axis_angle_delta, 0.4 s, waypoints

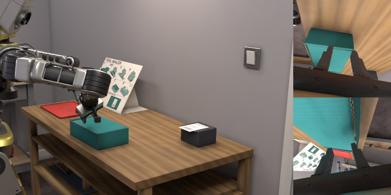R 374 -11 918, 19 70 -69, -92 -13 -38, 40. L 422 204 935, 15 -42 -89, 98 17 8, 40. Base. Camera -173 -1682 1423, 43 87 -23, 90 -44 1

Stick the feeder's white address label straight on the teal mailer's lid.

right position: 8.5 -5.3 0.1; rotation: -0.56 -0.67 -0.49 13.2
left position: 2.2 -3.5 -0.9; rotation: 0.11 0.97 0.24 4.8
base: 0.0 0.0 0.0
